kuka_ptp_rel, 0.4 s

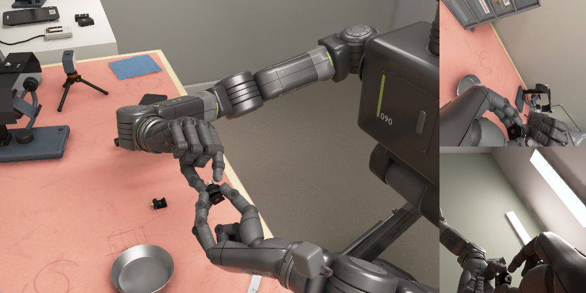R joints 84 5 -50 43 -26 74 69, 590 99 222, 8 95 -29, -51 29 81, 9, tips 15 30 124, 16 64 125, 6 44 74, -10 40 66, -21 39 59. L joints 73 50 -52 89 129 -41 71, 594 130 214, -8 -97 23, -84 19 51, 14, tips 15 -30 124, 23 -59 125, 6 -60 125, -10 -43 56, -22 -42 51. Torso joints 212. Camera 771 526 616, -34 -74 -58, -91 42 0

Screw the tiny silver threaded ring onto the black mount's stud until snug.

R: PTP_REL {A1 0.12, A2 -0.14, A3 -0.05, A4 -0.24, A5 0.03, A6 0.04, A7 -0.04}
R: GRIP(3.4)
R: SET_thumb({thumb_x -0.2, thumb_y 4.2, thumb_z 0.0})
R: SET_index({index_x 0.3, index_y -4.1, index_z 0.1})
L: GRIP(0.2)
